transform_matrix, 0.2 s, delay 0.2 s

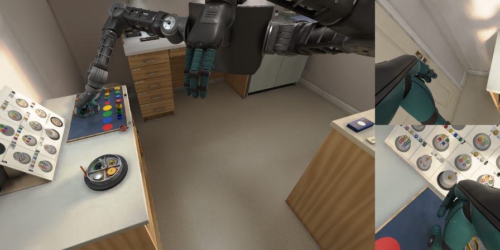R 407 -583 937, 2 -1 -100, 82 -57 2, 7, tips 18 31 107, 18 62 107, 6 43 74, -10 40 66. L 520 81 1338, 0 0 -100, -100 0 0, 96, tips 15 12 123, 21 -106 124, 4 -106 125, -13 -107 122. Base. Camera 872 220 1537, -66 -34 -67, -42 91 -4
right matrix: 0.575 0.818 0.017 0.407 0.818 -0.575 -0.011 -0.583 0.000 0.020 -1.000 0.937; gripper: 0.007; thumb: 0.018 0.031 0.107; index: 0.018 0.062 0.107; middle: 0.006 0.043 0.074; ring: -0.010 0.040 0.066
left matrix: 0.000 -1.000 0.000 0.520 -1.000 0.000 -0.001 0.081 0.001 0.000 -1.000 1.338; gripper: 0.096; thumb: 0.015 0.012 0.123; index: 0.021 -0.106 0.124; middle: 0.004 -0.106 0.125; ring: -0.013 -0.107 0.122
base: 0.000 0.000 0.000

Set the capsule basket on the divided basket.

right matrix: 0.681 0.732 0.017 0.341 0.732 -0.681 -0.012 -0.660 0.003 0.021 -1.000 0.932; middle: 0.006 0.043 0.073; ring: -0.010 0.040 0.065
left matrix: 0.000 -1.000 0.000 0.519 -1.000 0.000 0.000 0.081 0.000 0.000 -1.000 1.339
